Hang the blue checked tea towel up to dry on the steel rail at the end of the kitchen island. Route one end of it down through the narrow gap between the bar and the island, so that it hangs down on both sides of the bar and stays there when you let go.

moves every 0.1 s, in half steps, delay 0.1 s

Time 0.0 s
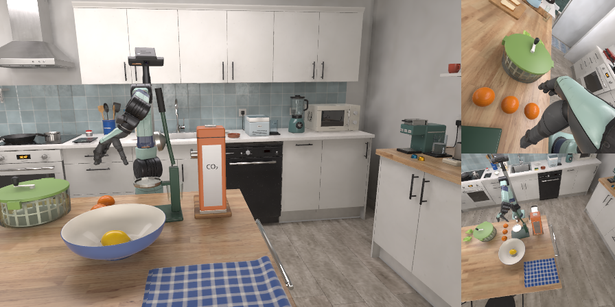C513 R385573540499600494400500509096t515488623i521606624m504606625r487607622l472604602e392511636

hold
Rm500498500
Ri498500500m500481499r500489501l500498501
Ri496500500m500456485r500458494l502476507
Ri495500500m502445462r502437467l506446496
Rm502460457r503450448l507440468
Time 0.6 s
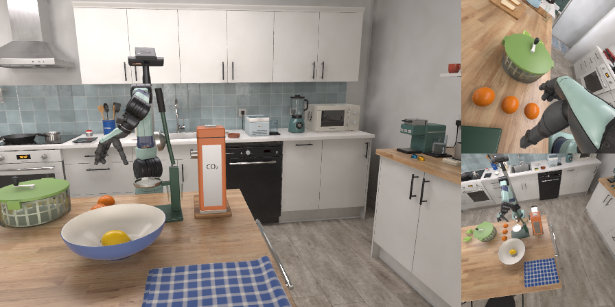C513 R385573540500600494400500509080t515488623i517606624m504560608r488561613l474576609e392511636

Ri498500500m502483470l505462455
Rl501489465
Rm500499494l500500486
Rt500501500i500499500m500500495r500501495l500501494
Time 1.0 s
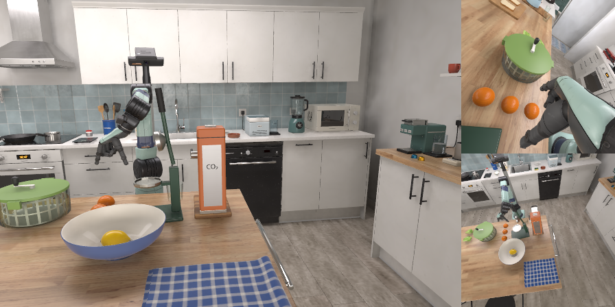C513 R385573540499600494400500509071t515488623i515605624m506543578r490539571l478538563e392511636

R501500493500496500500t500512501i500489501
R503500484499490502500t500515501i500487501
R504502467497482500500t500515501i500486501
R506502453494474501500t500507501r500500499
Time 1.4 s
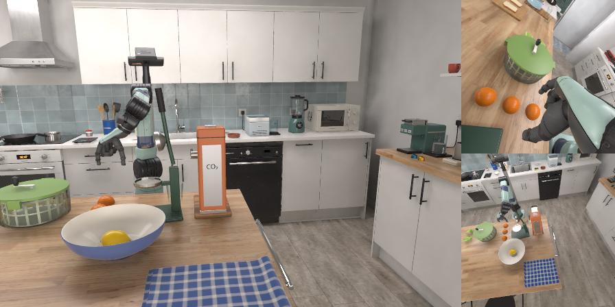C513 R385573538499600493400500505050t515502624i515591625m506544574r490540566l479539560e393511636

R507504435494466501500t501521499i501478499m500500497r500500497l501501498
R509504427493460502500t500509500i500493500m500500499r500500499l500501499
R511504418492456504500t501519498i501483498m500500498r500500498l500501498
R512504417492454504500t499490500i499511500m500500502r500500502l500500501
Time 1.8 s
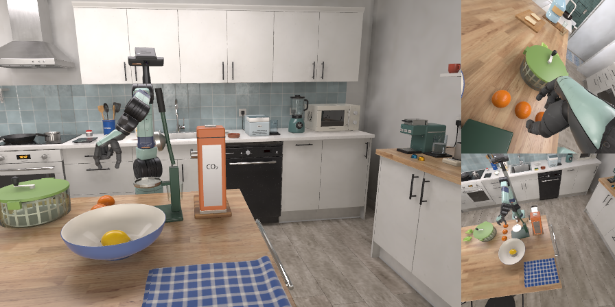C513 R386574526500600490401499483027t516518624i516576625m506544573r490540564l479540558e395511632

R515502413492452504500i499511500
R515502413492452504500t499487500
R516502412491452505500
R518504413491452505500
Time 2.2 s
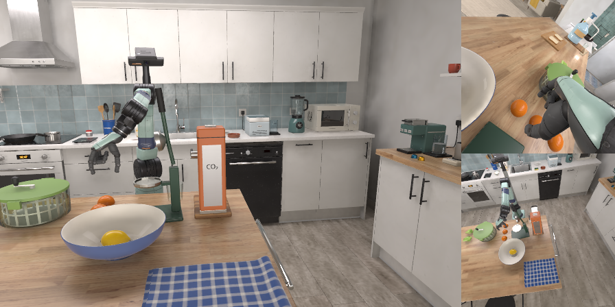C513 R389575512501599487410495457043t515507624i515587625m506544574r490540566l479539559e399512627

R519502414492452506500
R521502416491452508500
R525502417491452508500
R528502417489454509500
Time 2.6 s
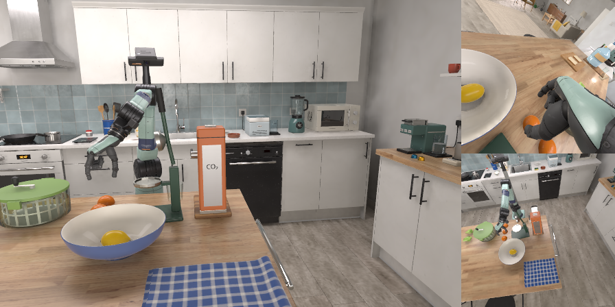C513 R392575497501598483425490435043t515507624i515587625m506544574r490540566l479539559e402513621

R530500418489454509500
R531500419489454509500
R533502420489454509500
R537502421488454511500
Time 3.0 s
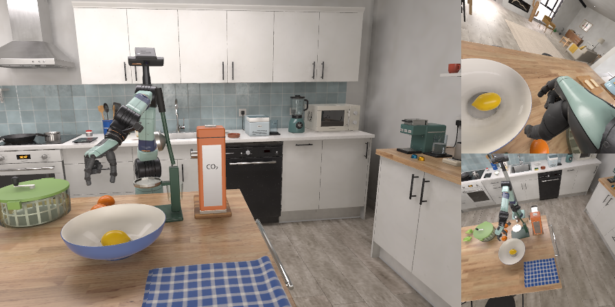C513 R398575484501598478446482418043t515507624i515587625m506544574r490540566l479539559e404514614

R540502421488454511500
R541502422490454512500
R544502425490454512500
R547502425488454514500
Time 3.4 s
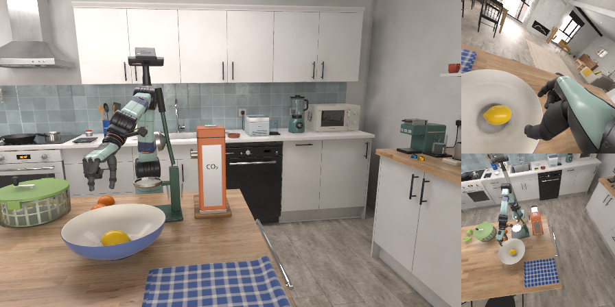C513 R404576471500596473470474408043t515507624i515587625m506544574r490540566l479539559e404517605

R552502426488454514500
R554504426488454514500
R559504427490456512500
R563506428490456512500
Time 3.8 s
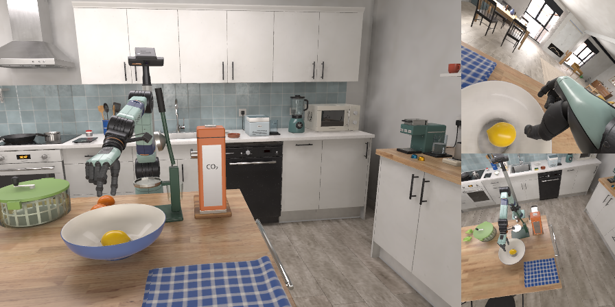C513 R413576458500595468498468405043t515507624i515587625m506544574r490540566l479539559e401520595

R566506430491456514500
R569508433491456514500
R568508437492456516500
R568510440492456516500
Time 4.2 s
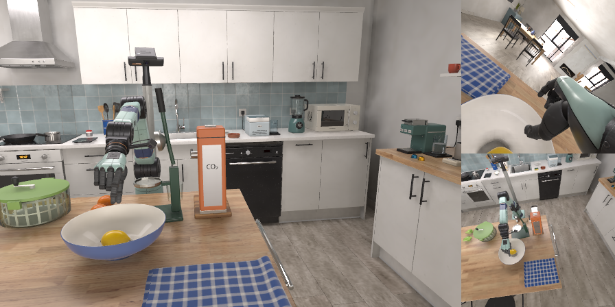C513 R425577446500593464524465410043t515507624i515587625m506544574r490540566l479539559e396527582

R569512443492456516500
R569514446492458516500
R566518449493460518500
R567522454493460518500
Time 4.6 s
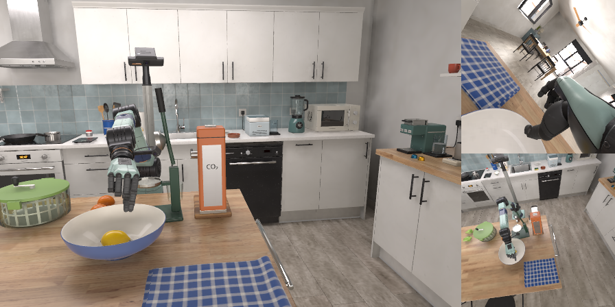C513 R436579437500592460549465420043t515507624i515587625m506544574r490540566l479539559e393537570

R564526457495460519500
R565530463493460520500
R562536466493462520500
R560544472493462520500
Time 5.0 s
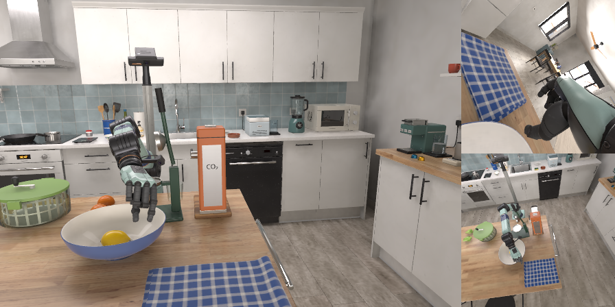C513 R447584430499590457570470435043t515507624i515587625m506544574r490540566l479539559e395549559

R555552478493464520500
R553558487495466522500
R545562493495470522500
R540560499496474523500
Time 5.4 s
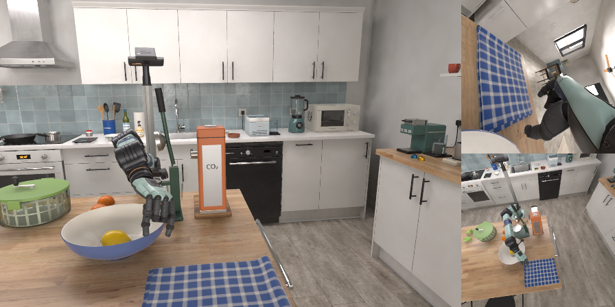C513 R456593428497588453585478451043t515507624i515587625m506544574r490540566l479539559e400561552

R530558502496480523500
R525554505498484524500
R519548505499488523500
R518546507498488522500
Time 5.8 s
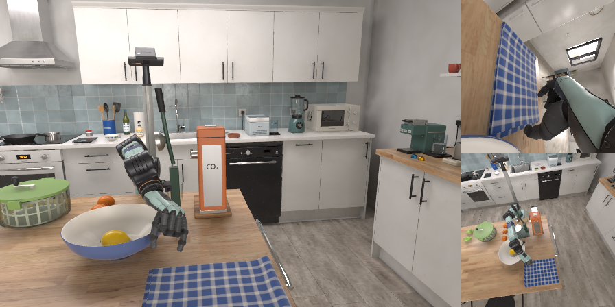C513 R460602428490587451591489461043t515507624i515587625m506544574r490540566l479539559e404565550

R518540507497490519500
R512532505498492514500
R509522505499494510500
hold
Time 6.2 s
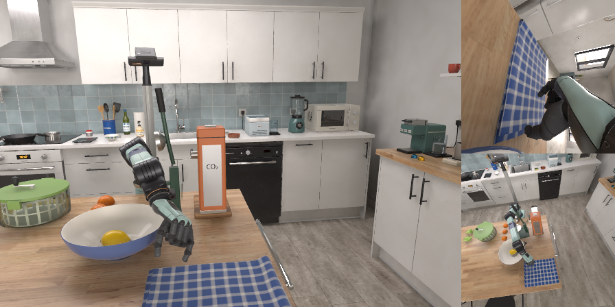C513 R462608429484585450594497466043t515507624i515587625m506544574r490540566l479539559e407567549

hold
R500502500
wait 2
R500516500499504502500
R503532500499506504500
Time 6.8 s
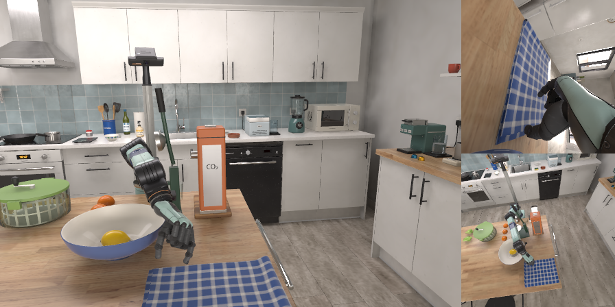C513 R463609429484585449594498466043t515507624i515587625m506544574r490540566l479539559e407567549

R503544500498508506500
R503548500498508506500
R502544501497508503500
R502538501497508503500
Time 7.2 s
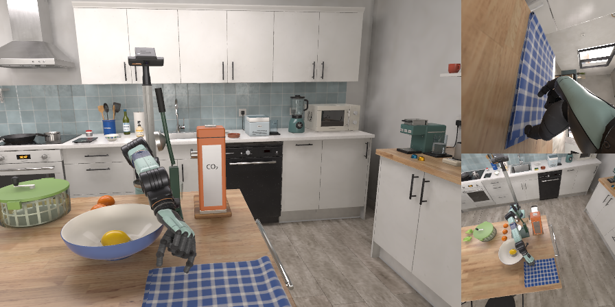C513 R463617429479584449592501462043t515507624i515587625m506544574r490540566l479539559e408566550

hold
R500512500
R500504500
hold
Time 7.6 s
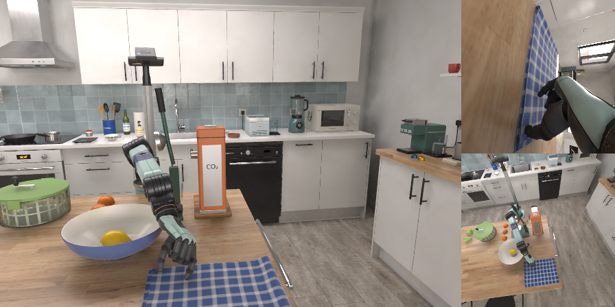C513 R463619429477583449592501460043t514507624i515587625m506544574r490540566l479539559e409566550

hold
Rt501506500i500494500
hold
hold
Rt501504500i500495500
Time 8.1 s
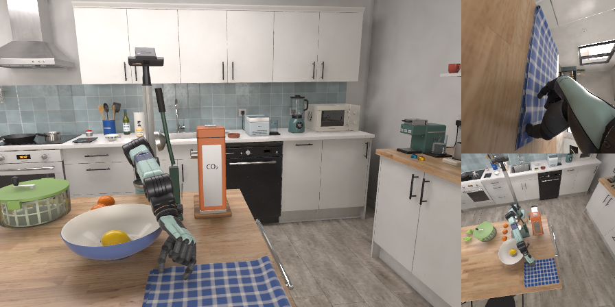C513 R463619429477583449592501460036t514511624i515582625m506544574r490540566l479539559e409566550

Rt501504500i500495500
Ri500495500
Rt501504500i500495500
Rt501504500i500495500
Rt501505500i500495500
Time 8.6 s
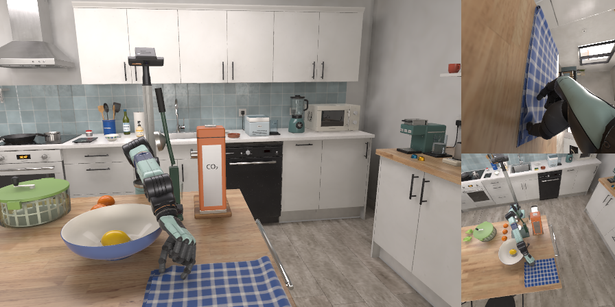C513 R463619429477583449592501460030t514514624i515576625m506544574r490540566l479539559e409566550

Ri500495500
Rt501505500i500495500
Ri500495500
Rt501500500i500494500
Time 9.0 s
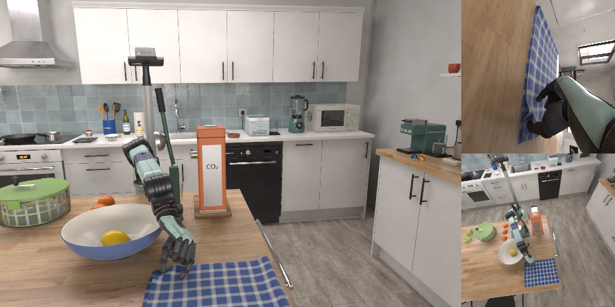C513 R463619429477583449592501460025t514518624i515572626m506543574r490540566l479539559e409566550

Ri500494500
Ri500494500
Ri501493499
Ri501492499
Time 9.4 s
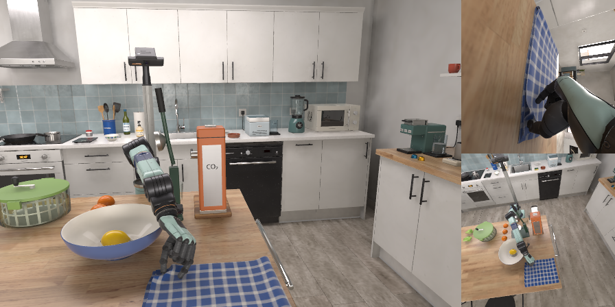C513 R463619429477583449592501460023t514518624i515567626m506543574r490540566l479539559e409566550

hold
Ri500495500
Ri500495500
Ri500494500
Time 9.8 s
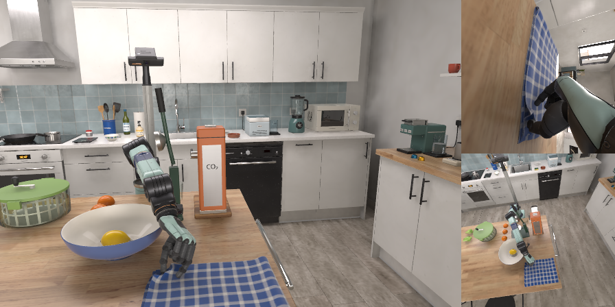C513 R463619429477583449592501460020t514517624i515562626m506543574r490540566l479539559e409566550

Ri501493499
Ri501492499
Ri501493499
Ri501494499
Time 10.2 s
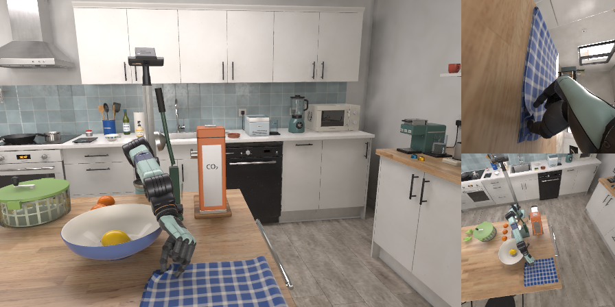C513 R463619429477583449592501460018t514517624i516556626m506544574r490540566l479539559e409566550

Ri501494499
hold
Ri501495499
Rt501510499i501492497r500500499
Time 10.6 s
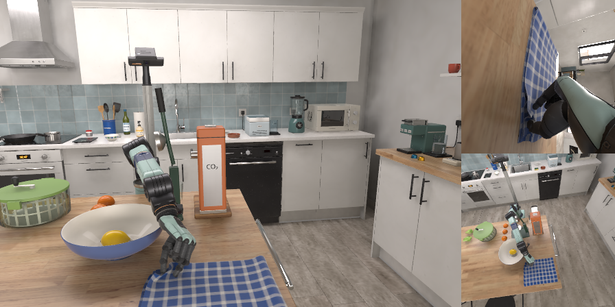C513 R463619429477583449592501460015t514517624i517552626m506544574r490540566l479539559e409566550

Rt503527494i504477489m500500497r500500497l500500498
Rt505540487i508466479
Rt505538483i507469477m500500497r500500497l501500497
Rt505538483i507469476m500500497r500500497
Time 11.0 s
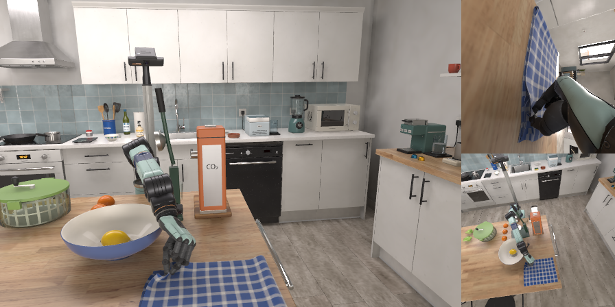C513 R463619429477583449592501460000t514529623i519540621m506544572r490540564l479539558e409566550

Rt505538482i507470476m500500497r500500497l501501498
Rt506538482m500500497r500500497l500500498
Rt506539482m500500497r500500497l500500498
Rt506539481m500500497l500500498
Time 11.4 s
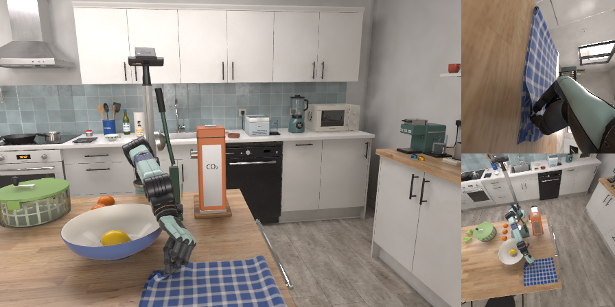C513 R463619429477583449592501460000t514531623i519540621m506544568r490540560l479540555e409566550

Rm500500497r500501497l500501498
R500498500m500500497l500501498
R502486504501498496500m500501498l500501498
R502472510503498490500m500501498r499501499
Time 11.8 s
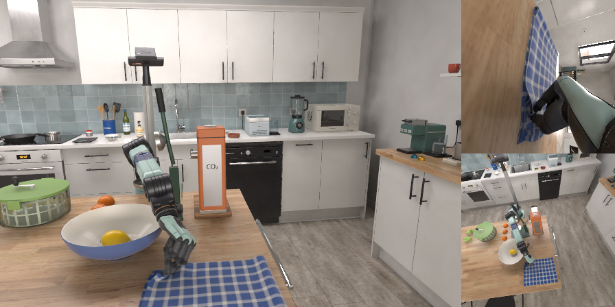C513 R463619429477583449592501460000t514532623i519540622m506544564r491541557l479541552e409566550

R503456515507496485500l500501499
R503448518508496481500r499502499
R505440519509494479500
R505436522511494478500
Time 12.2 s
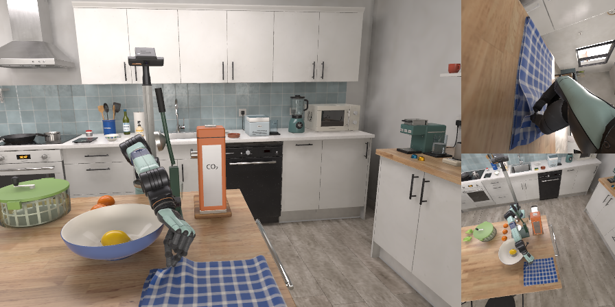C513 R464613432485586452592495462000t514532623i519540622m506545563r490542556l478542551e405563551

R505430522511494475500
R507426526512494473500
R508420528513494472500
R508414530513492472500
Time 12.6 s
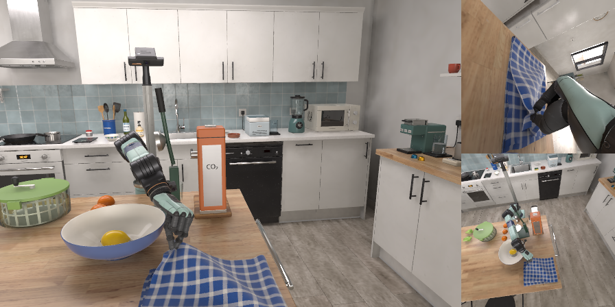C513 R465601436499590457592484464000t514532623i519540622m506545563r490543556l478542551e400560552

R509412533513492469500
R510408535514492467500
R514402540515492466500
R514396540515492466500
